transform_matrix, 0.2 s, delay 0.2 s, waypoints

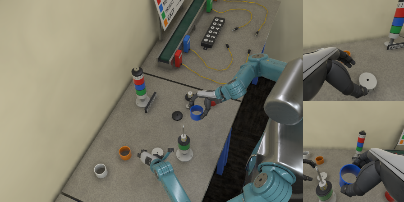R 428 -85 258, 24 49 -84, 90 -43 0, 52, tips 16 10 124, 22 77 125, 4 77 125. L 568 111 83, 8 -61 -79, -99 -12 0, 70, tips 15 -4 124, 21 -89 125, 4 -90 125. Base. Camera 85 775 1554, 34 -51 -79, -89 -44 -10
right matrix: 0.360 0.902 0.237 0.428 0.756 -0.431 0.493 -0.085 0.547 0.002 -0.837 0.258; gripper: 0.052; thumb: 0.016 0.010 0.124; index: 0.022 0.077 0.125; middle: 0.004 0.077 0.125
left matrix: 0.095 -0.993 0.076 0.568 -0.786 -0.121 -0.606 0.111 0.610 -0.002 -0.792 0.083; gripper: 0.070; thumb: 0.015 -0.004 0.124; index: 0.021 -0.089 0.125; middle: 0.004 -0.090 0.125
base: 0.000 0.000 0.000

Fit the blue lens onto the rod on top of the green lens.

right matrix: 0.310 0.928 0.205 0.442 0.778 -0.372 0.507 -0.037 0.547 0.002 -0.837 0.319; gripper: 0.038; thumb: 0.016 0.022 0.123; index: 0.021 0.070 0.124; middle: 0.004 0.072 0.124
left matrix: 0.094 -0.993 0.076 0.567 -0.786 -0.121 -0.606 0.111 0.611 -0.002 -0.792 0.083; index: 0.021 -0.088 0.125
base: 0.000 -0.001 0.000
